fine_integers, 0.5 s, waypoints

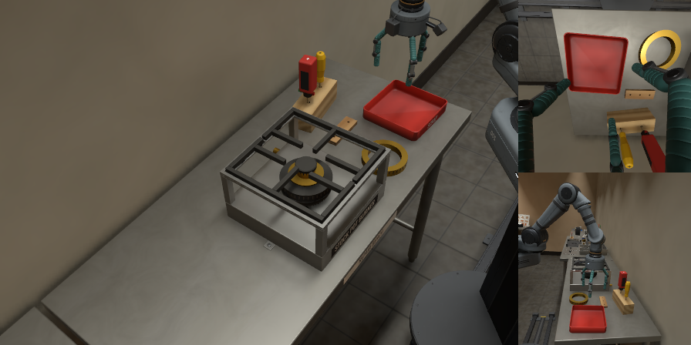R 227 -445 178, 0 0 -100, 0 100 0, 128. Base. Camera 684 776 1087, -1 -70 -72, -99 9 -7
22683,-44460,17766,7,31413,2,12800,0,0,0

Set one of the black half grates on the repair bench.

22631,-44527,17750,-2,31416,0,12800,2546,2664,-668
